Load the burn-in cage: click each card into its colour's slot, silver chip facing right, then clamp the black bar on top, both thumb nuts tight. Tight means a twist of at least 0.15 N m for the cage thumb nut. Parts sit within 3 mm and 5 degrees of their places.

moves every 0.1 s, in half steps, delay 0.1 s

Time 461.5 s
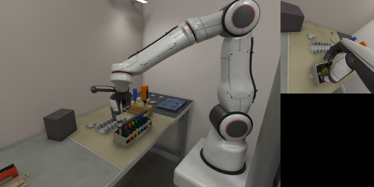C517 R470587425500600500475500597061t517515678i534597678m509598678r486557594l470555585e576478380

R518498544502494501500t509528498
R533498529502494501500t506537496
R540500515503494503500t500545495
R534500497504494501500t496549493
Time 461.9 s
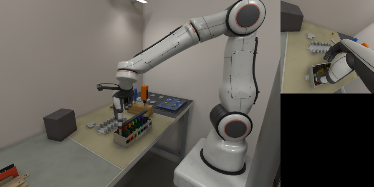C517 R475587427499600499470500595065t536512678i534597678m509598678r486557594l470555585e582478380

R522500482503494500500t493550492
R494498472500494500500t496541490
R477498468500494500500t497516494
R481500479t496501499
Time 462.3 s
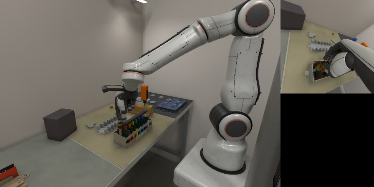C517 R476587422500600501466499594011t519565668i534597678m509598678r486557594l470555585e585478379

Rt502491503
Rt504484506
Rt506479508
Rt507474509
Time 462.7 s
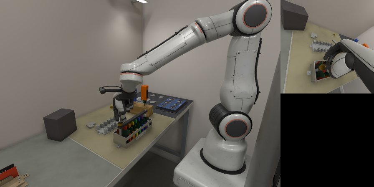C517 R475587422500600501465499594014t515562669i534597678m509598678r486557594l470555585e584478379

R488500495t510470509
R467504496500496500500t512468508
R455508507498494499500t516470506
R460514527500496500500t521479504
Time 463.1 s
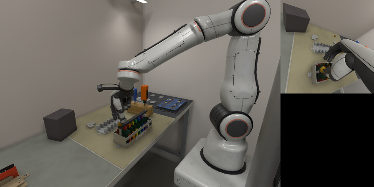C517 R470584422500600500462500593043t516533676i534597678m509598678r486557594l470555585e580478380

R481518542500496503500t517488502
R506516546500496503500t512498501
R529502534503496503500t504504500
R546496517503494503500t496507499
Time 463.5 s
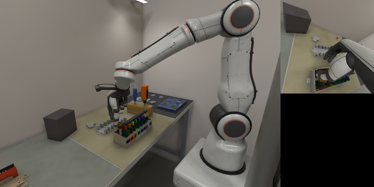C517 R469587430500600500459500591055t541521678i534597678m509598678r486557594l470555585e579478381

R551498498502494501500t489509499
R546500478500492500500t480508500
R532502464500490497500t474502502
R513502459501490496500t470494503
